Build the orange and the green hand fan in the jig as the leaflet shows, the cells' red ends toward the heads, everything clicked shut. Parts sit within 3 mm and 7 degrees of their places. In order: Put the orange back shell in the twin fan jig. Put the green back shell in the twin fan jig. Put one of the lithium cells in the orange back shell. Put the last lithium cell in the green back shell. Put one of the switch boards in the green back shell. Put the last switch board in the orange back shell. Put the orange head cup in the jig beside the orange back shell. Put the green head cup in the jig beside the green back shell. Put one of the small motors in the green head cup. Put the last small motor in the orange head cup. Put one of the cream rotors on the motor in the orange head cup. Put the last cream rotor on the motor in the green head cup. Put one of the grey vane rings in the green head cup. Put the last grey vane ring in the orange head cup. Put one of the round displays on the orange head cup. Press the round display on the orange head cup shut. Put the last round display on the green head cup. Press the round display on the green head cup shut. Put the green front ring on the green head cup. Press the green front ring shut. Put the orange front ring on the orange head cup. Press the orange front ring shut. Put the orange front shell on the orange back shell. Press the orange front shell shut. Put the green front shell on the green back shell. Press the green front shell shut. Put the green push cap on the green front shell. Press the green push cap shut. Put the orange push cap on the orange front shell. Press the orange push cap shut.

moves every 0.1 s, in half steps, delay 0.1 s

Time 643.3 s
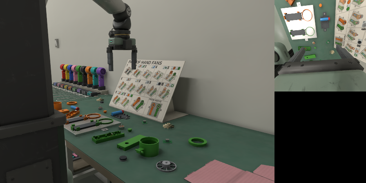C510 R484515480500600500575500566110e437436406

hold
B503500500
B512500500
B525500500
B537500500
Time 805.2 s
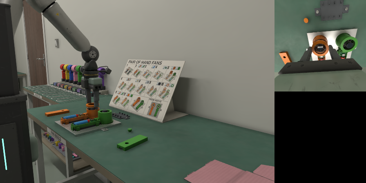C510 R447558494500600500566500425058e391436461

R500508502
R500506500
R500506500
R500504500
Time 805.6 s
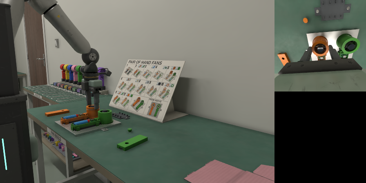C510 R447560494500600500566500425058e392437462

hold
hold
R500502500500502500511
hold
hold
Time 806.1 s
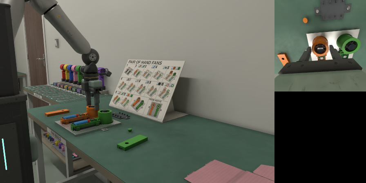C510 R447560494500600500565500424069e392437462

hold
R500494500
R500484500
R500482500
R500486500
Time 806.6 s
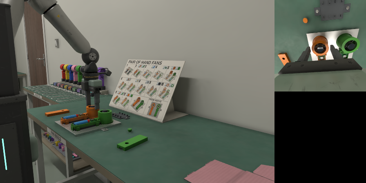C510 R447559494500600500565500424069e391437462

R500492500
hold
hold
R500500500500500500471
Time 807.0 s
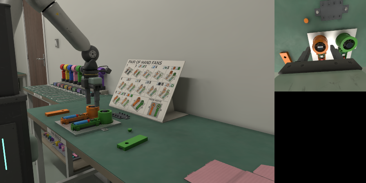C510 R447557494500600500565500424069e391436460

hold
hold
hold
R500502500
R500506500
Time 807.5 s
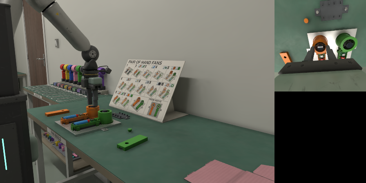C510 R447557494500600500565500424040e391436460

R500510500
R500512500
R500512500
R500514500
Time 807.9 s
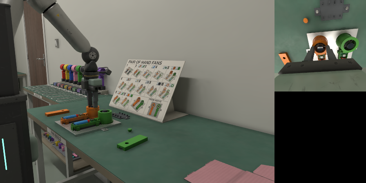C510 R447558494500600500565500424040e391437461

R500520500
R498524500
R498528500
hold
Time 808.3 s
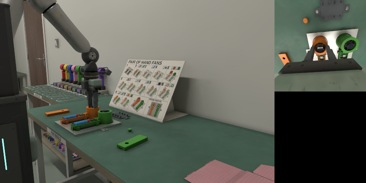C510 R447559494500600500565500424040e392437462

hold
R498514500
R498500500
R496486500
R490476504
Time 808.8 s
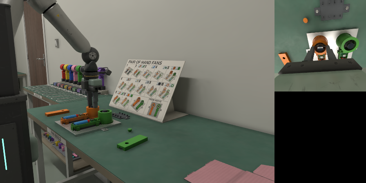C510 R447558494500600500565500424040e391437461

R469476514
R443484525500500500514
R420494536
R404508541
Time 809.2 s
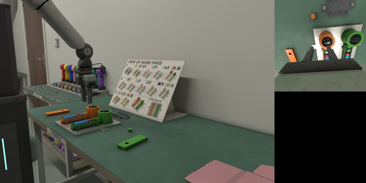C510 R438554498500600500565500424054e387434457

R396516545
R396520545
R396524543
R402526543
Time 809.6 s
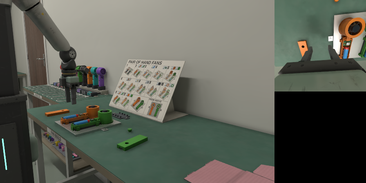C510 R416558508500600500565500424054e380433457

R416526536
R433526527
R459524518500498500500
R480522509
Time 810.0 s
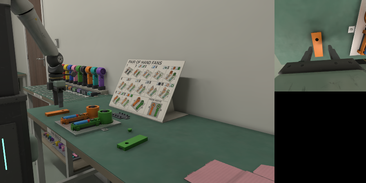C510 R399563515500600500565500424054e374435462

R492512502
R498504500
hold
hold
R500506500
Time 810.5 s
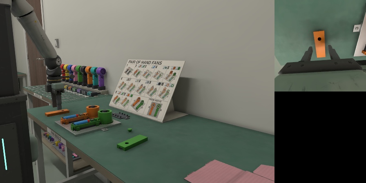C510 R397566516500600500566500425054e373436465

R500514500
R500520500
R500520500
R500518500
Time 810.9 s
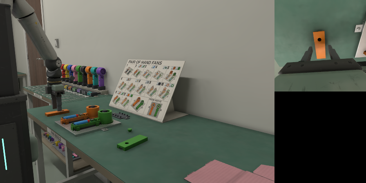C510 R397568516500600500566500425054e373437467

R500516500
R500512500
R500506500
R500502500
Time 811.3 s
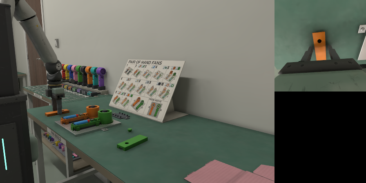C510 R397572516500600500566500425054e374438470

R500502500
R500502500500500500460
R500500500500502500460
R500500500500500500460
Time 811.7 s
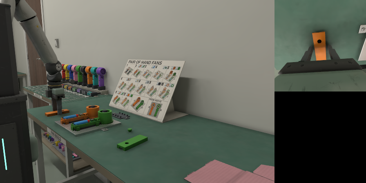C510 R397572516500600500566500425053e374439471

R500500500500500500490
R500500500500500500490
R500500500500500500490
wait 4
R500486500
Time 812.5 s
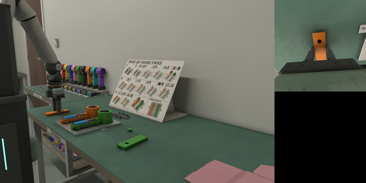C510 R397572516500600500565500424037e374439471

R504472496
R517462481
R536460462
R555460439
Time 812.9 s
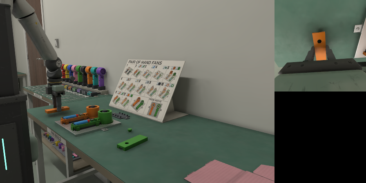C510 R399567514500600500566500425037e374436465

R570464422
R576466416
R578470416
R576476418
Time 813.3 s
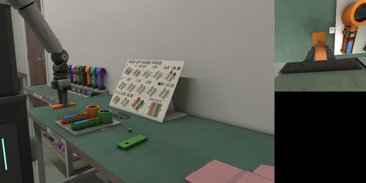C510 R413559498500600501565500424037e378432450

R572484422
R557500437
R540516456
R521522479
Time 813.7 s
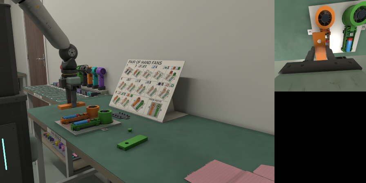C510 R427556482500600501565501424037e381430442

R508520492
R502514500
hold
R500502500
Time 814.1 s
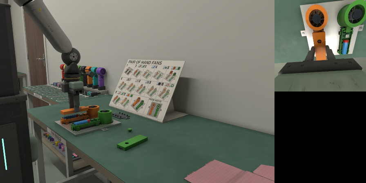C510 R430560479500600500565500424037e383431446

hold
hold
hold
R498506500
R498512500
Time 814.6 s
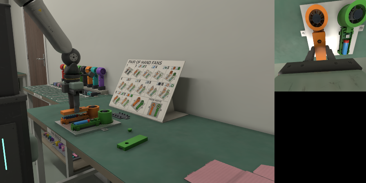C510 R430560479500600500565500424037e383431446

R500516500
R500514500
R500512500
R500508500
